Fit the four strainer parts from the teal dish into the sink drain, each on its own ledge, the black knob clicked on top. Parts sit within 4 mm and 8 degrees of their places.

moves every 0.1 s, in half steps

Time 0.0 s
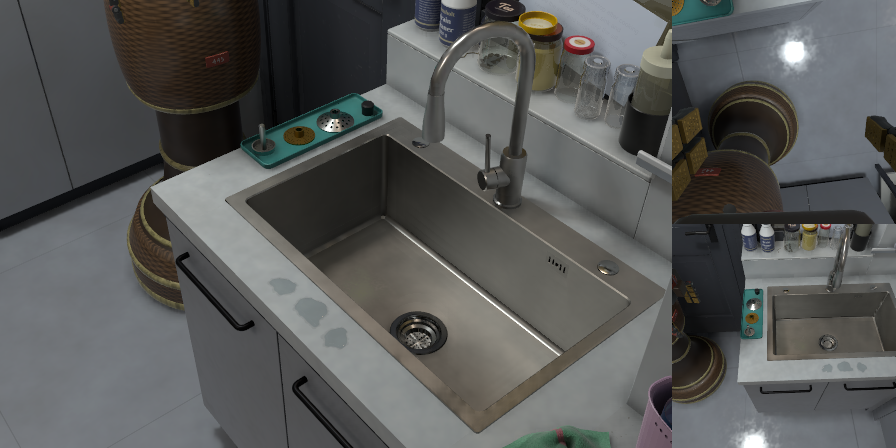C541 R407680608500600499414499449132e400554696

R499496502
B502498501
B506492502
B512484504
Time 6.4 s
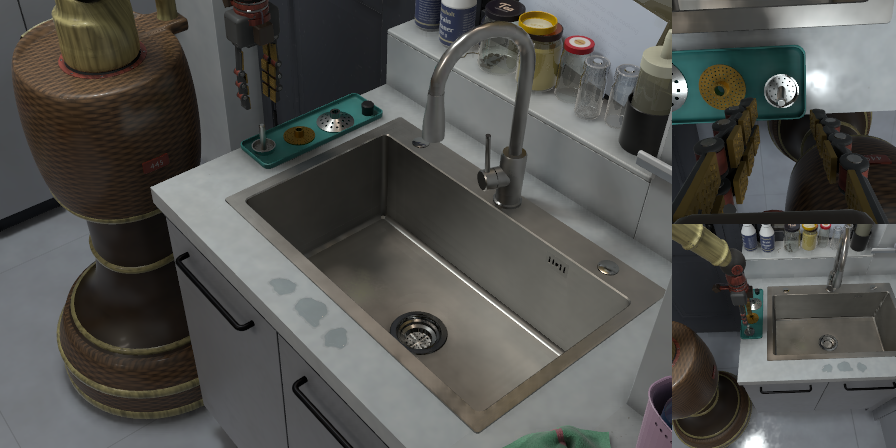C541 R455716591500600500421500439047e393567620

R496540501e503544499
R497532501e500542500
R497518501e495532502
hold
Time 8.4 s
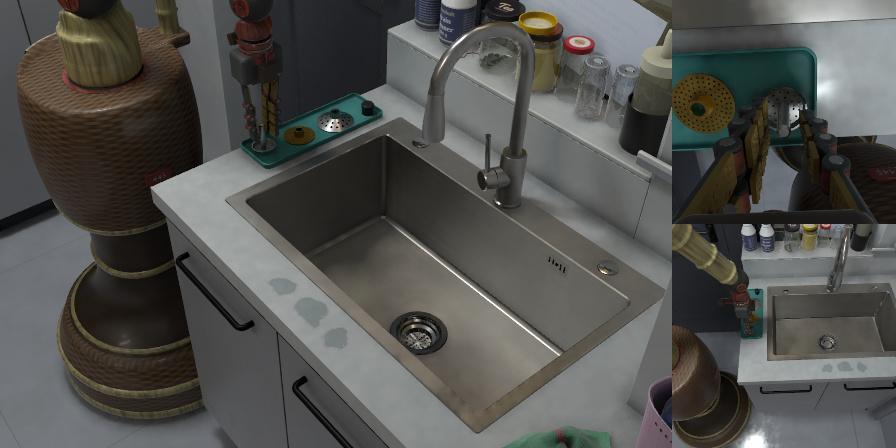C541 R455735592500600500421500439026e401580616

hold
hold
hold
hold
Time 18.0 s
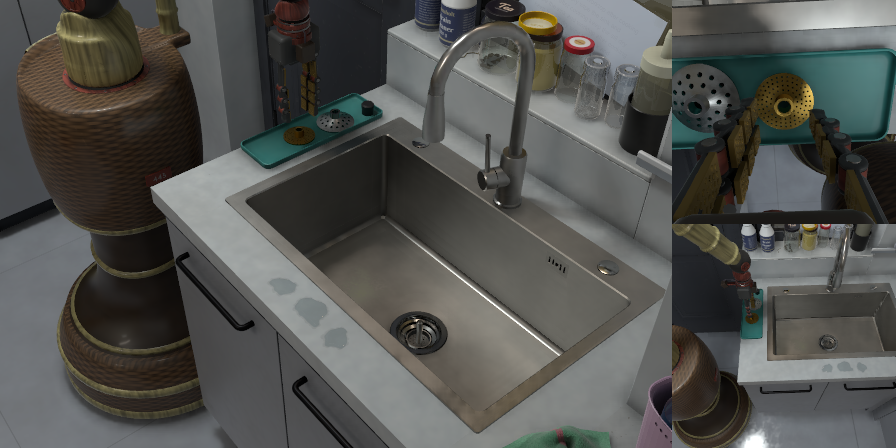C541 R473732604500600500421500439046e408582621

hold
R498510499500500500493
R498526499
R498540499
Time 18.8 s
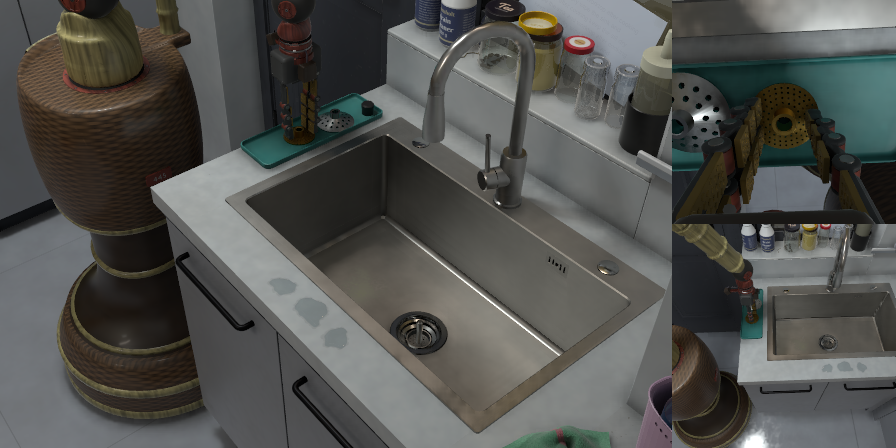C541 R473742603500600500421500439039e416587619

hold
hold
R498496499500500500461
hold
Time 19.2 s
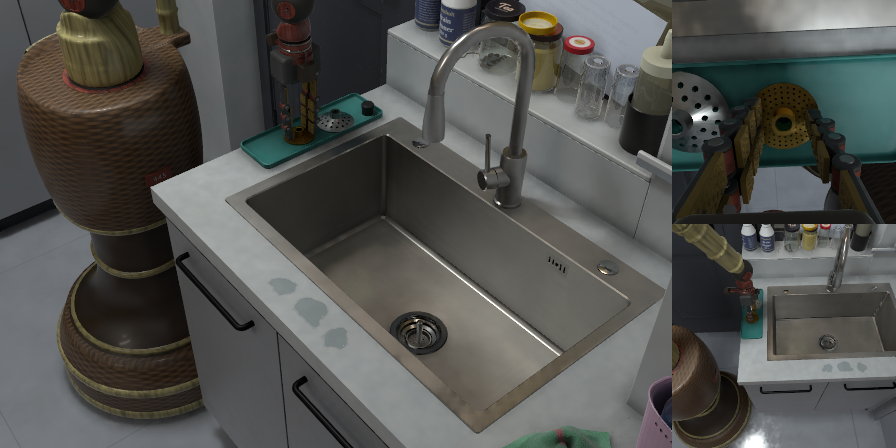C541 R473742603500600500421500439039e416587619

hold
hold
hold
hold
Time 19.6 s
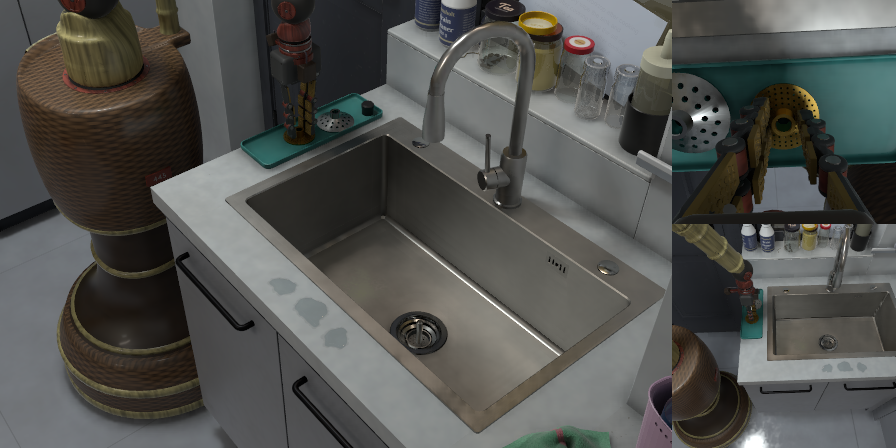C541 R473742603500600500421500439021e416587619

hold
hold
hold
hold
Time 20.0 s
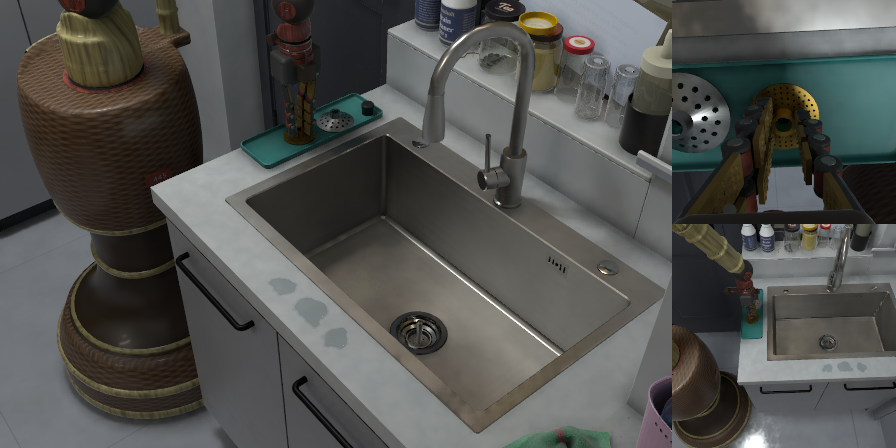C541 R473742603500600500421500439019e416587619

R497494501
R497476501
R497454501
R498444499
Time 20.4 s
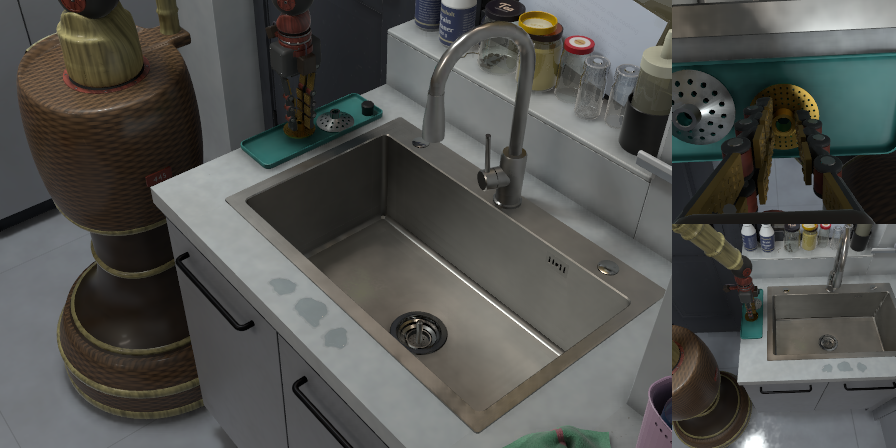C541 R473737603500600500421500439019e413585620

R496452501
R498470499
hold
R500496500
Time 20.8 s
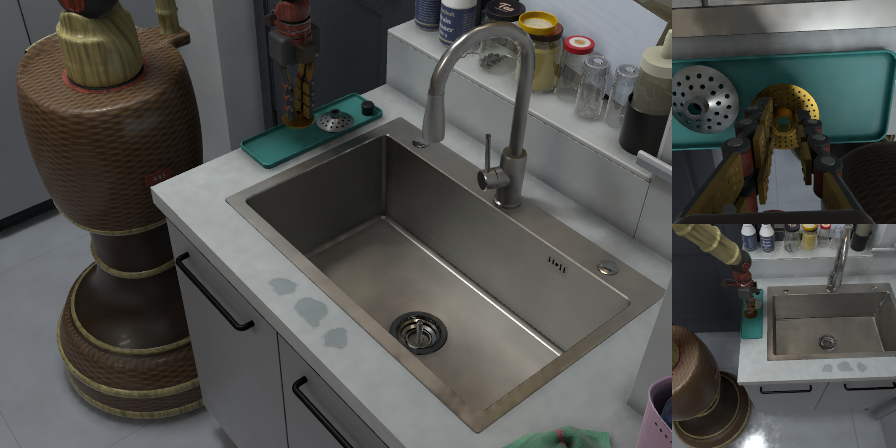C541 R473732603500600500421500439019e409582621

hold
R499496497
R508496482
R524498462
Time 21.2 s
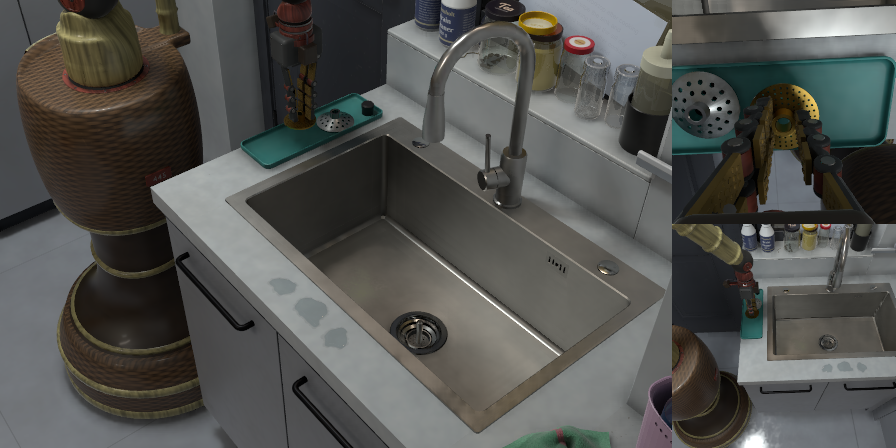C541 R475732601500600500421500439019e410582620

R541500436
R554502417
R559504408
R560510407
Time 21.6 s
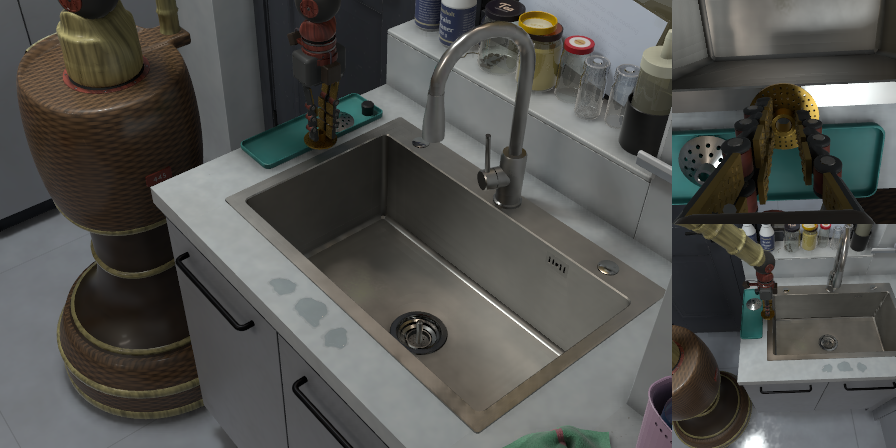C541 R486733584499600501421500439019e418587612

R558520408
R554534411
R550552418
R548564423
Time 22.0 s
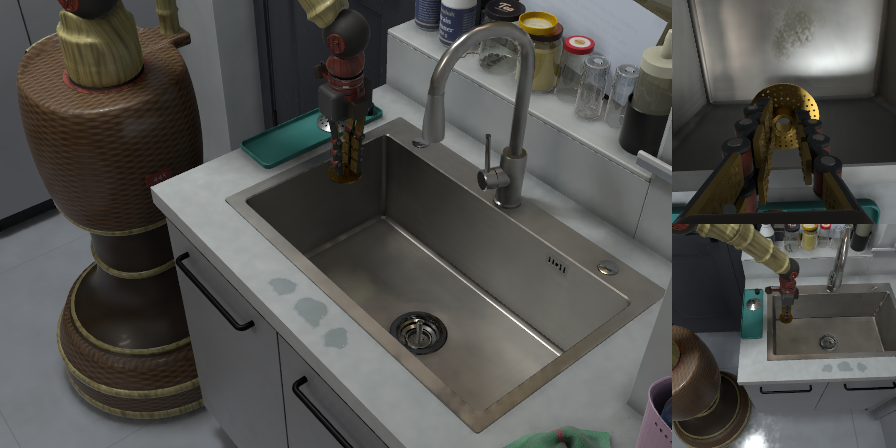C541 R498742566499600501421500439019e430598601

R541576432
R537584437
R534588440
R535588442
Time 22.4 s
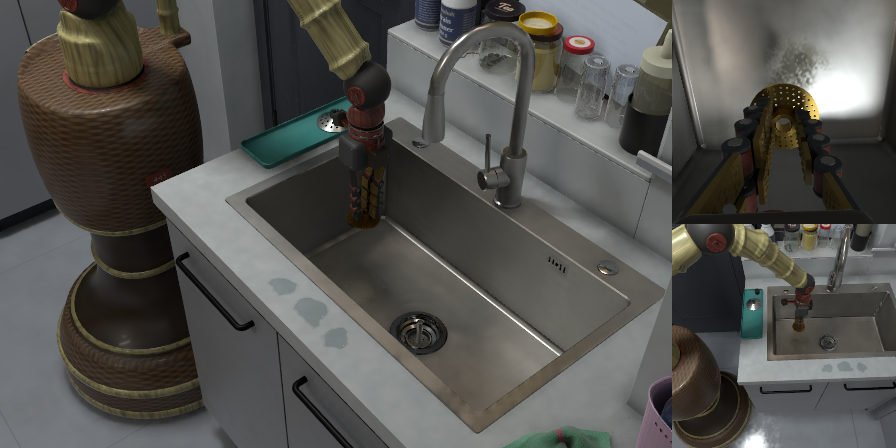C541 R506760552499600501421500439019e442613590

R536588440
R538586439
R542578434
R546570429
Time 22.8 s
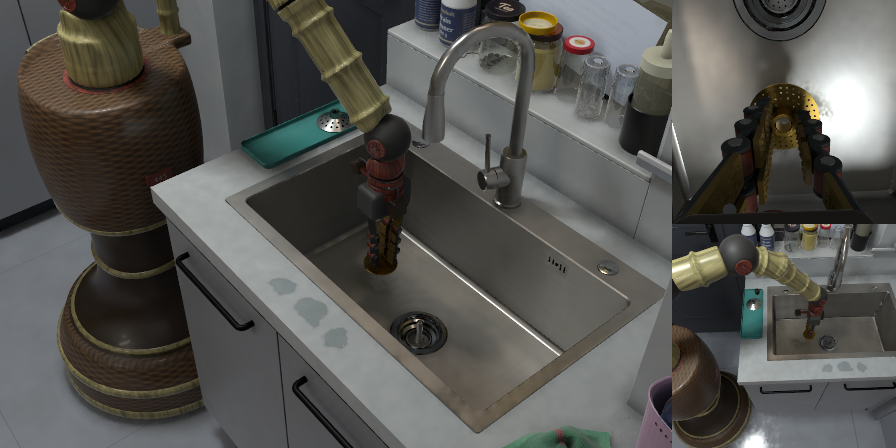C541 R515777539499600501421499439019e451633580

R554560424
R557550420
R557536422
R551526433
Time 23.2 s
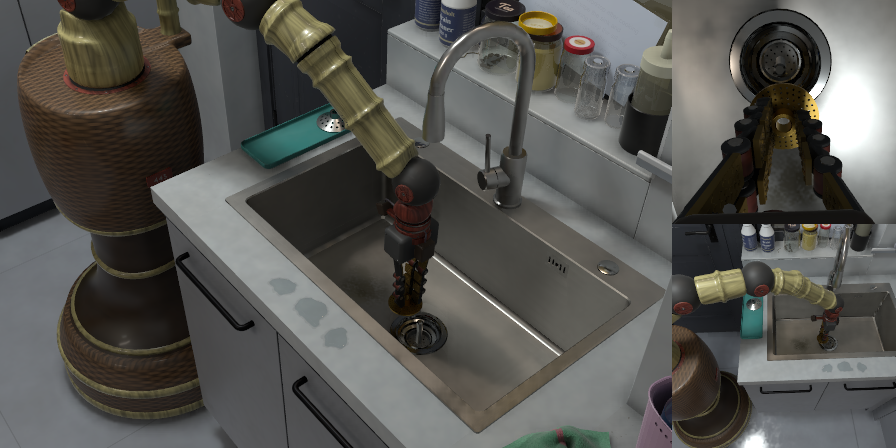C541 R527788522499600501421499439019e456654571

R541514451
R526508467
R512500483
hold
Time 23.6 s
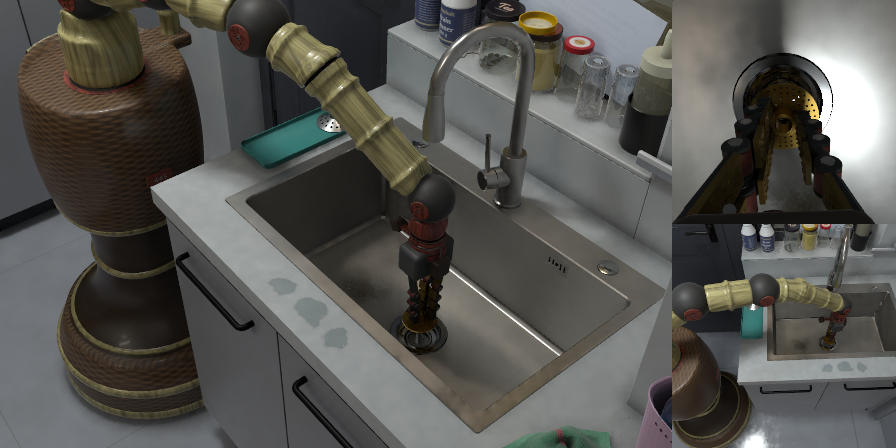C541 R532790516499600500421500439019e458666568

hold
hold
R499502504
R499510504
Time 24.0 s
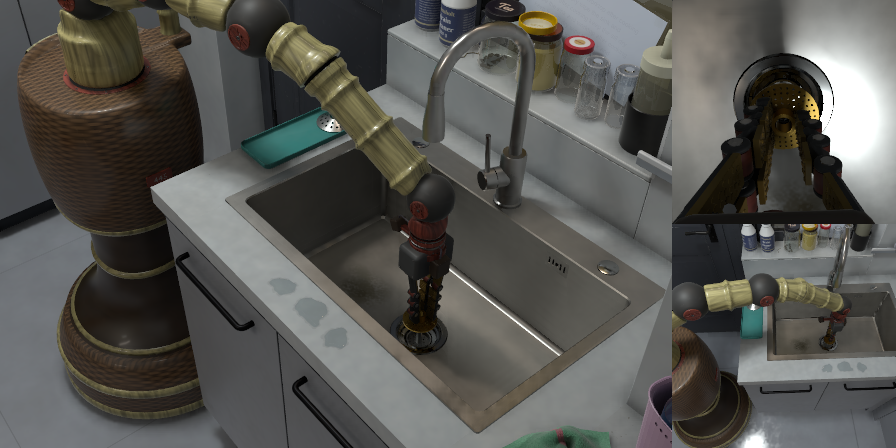C541 R532791516500600500421500439019e458666568

R497518503
R496522501
R496526501
R497530501
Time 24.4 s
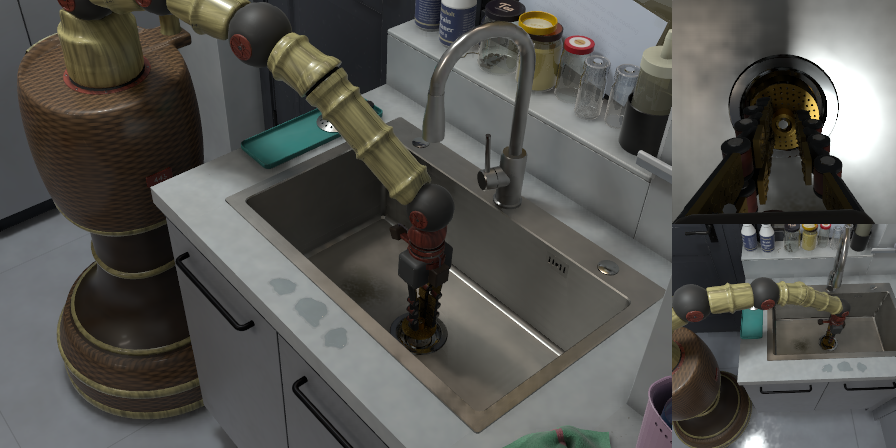C541 R532796516499600500421500439019e459671568

R497534501
R497532501
R497524501
R497512501
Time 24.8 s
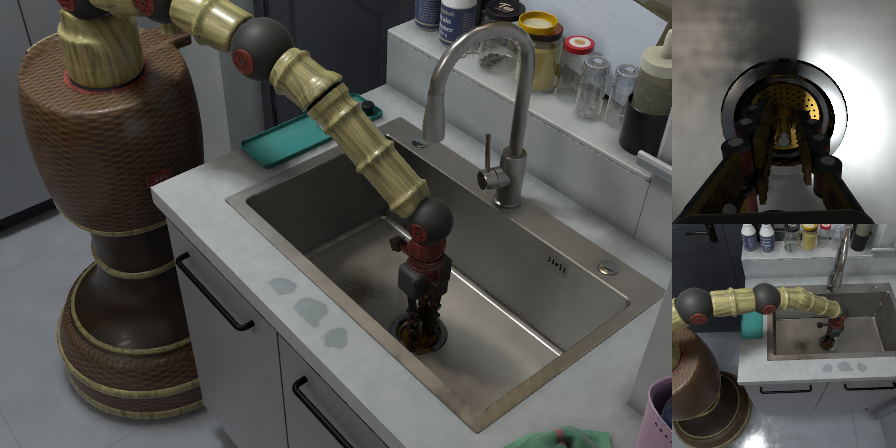C541 R532803516499600500421500439019e459677568

R497502501
hold
hold
R496498501501500498510
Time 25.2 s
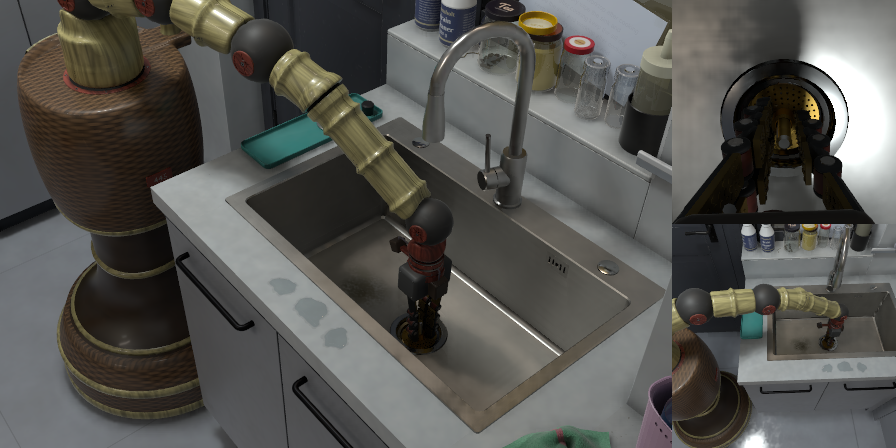C541 R532803516500600500421500439019e459678568

hold
hold
hold
R497496501
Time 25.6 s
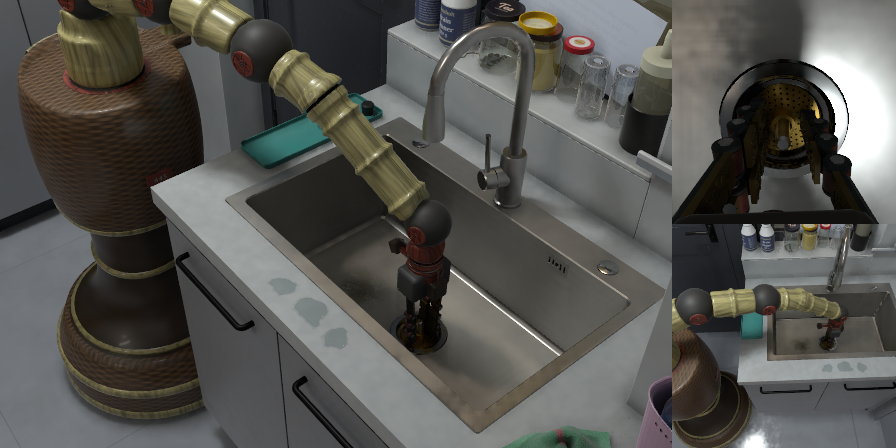C541 R532804516500600500421500439029e459678568

hold
R497482501
R497460501
R493436508500500500517
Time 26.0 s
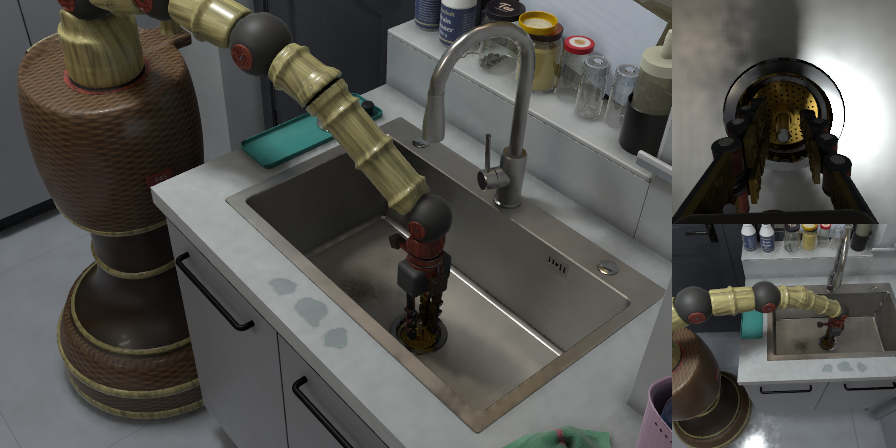C541 R532799516500600500421500439029e459675568

R484424522
R470428545
R454442571
R444450588
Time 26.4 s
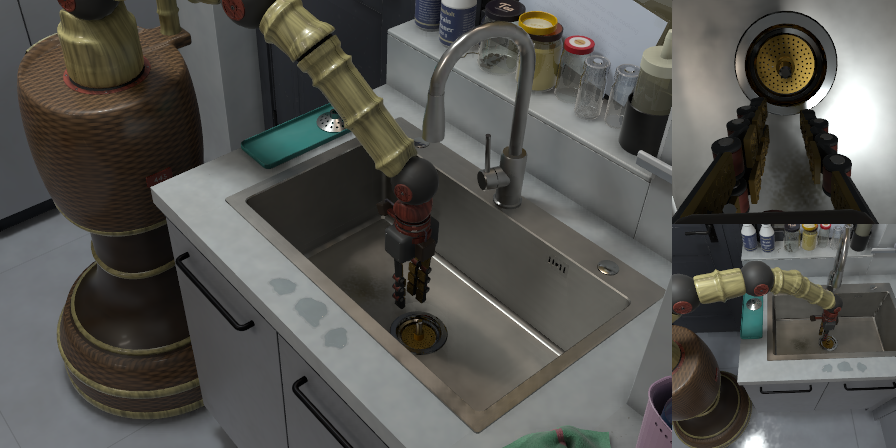C541 R525787527501600500421500439029e457654572

R444446593
R452434589
R460426584
R469416578
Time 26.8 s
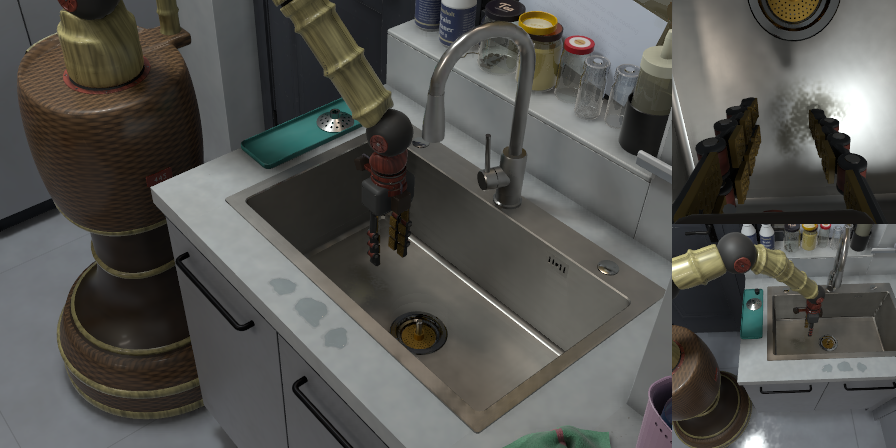C541 R516774545501600500421501439046e451632582

R472408573
R476402570
R478402569
R478404569
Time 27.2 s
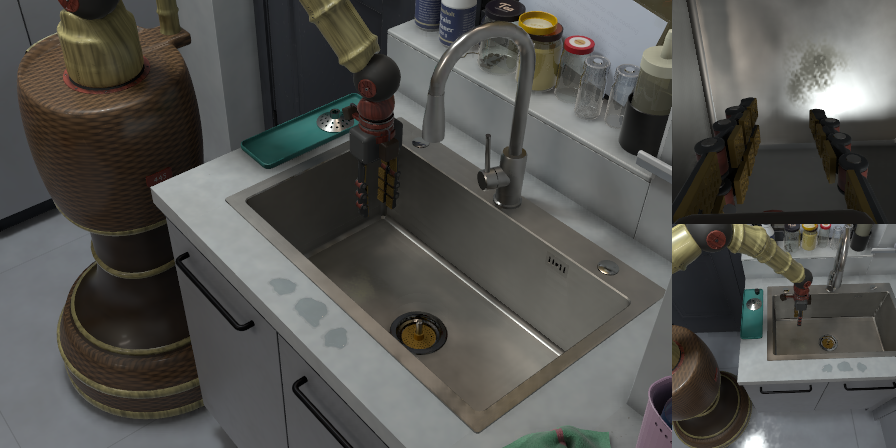C541 R511755560501600500421501439046e444614593

R478404569
R476408574
R474414582
R470428591
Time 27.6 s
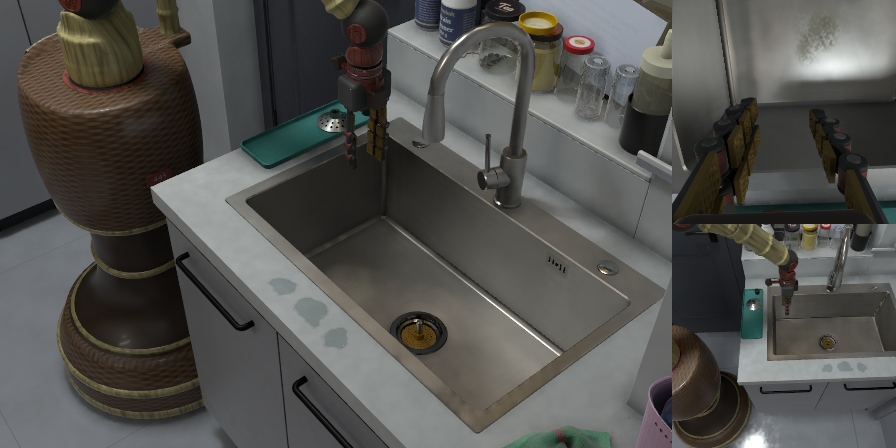C541 R505737576501600500421501439046e434599604

R466444598
R462462603
R459478606
R459490606501500503500
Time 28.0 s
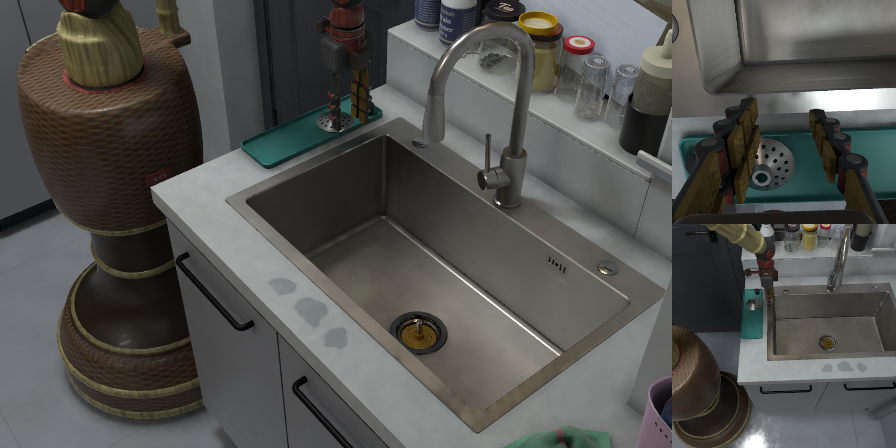C541 R497731597501600500421500439046e425590616

R461496601
R469496584
R475498561
R486498535
